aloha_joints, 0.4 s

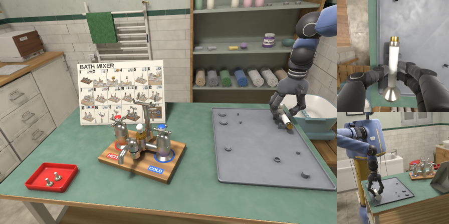R joints 109 66 -126 101 -71 4 65, 688 -570 57, 0 0 -100, 53 85 0, 17, tips 0 -20 176, 15 19 178, -15 19 178. Torso joints 707. Base. Camera 227 148 552, 78 -31 -54, -40 -92 -6
[1.909, 1.159, -2.193, 1.762, -1.239, 0.064, 1.131, 0.11, 0.000, -0.020, 0.176, 0.015, 0.019, 0.178, -0.015, 0.019, 0.178, 0.707, 0.000, 0.000, 0.000]

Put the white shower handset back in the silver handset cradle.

[1.993, 1.100, -2.162, 1.820, -1.318, 0.119, 1.132, 0.01, 0.000, -0.002, 0.169, 0.015, 0.004, 0.172, -0.015, 0.006, 0.172, 0.707, 0.000, 0.000, 0.000]
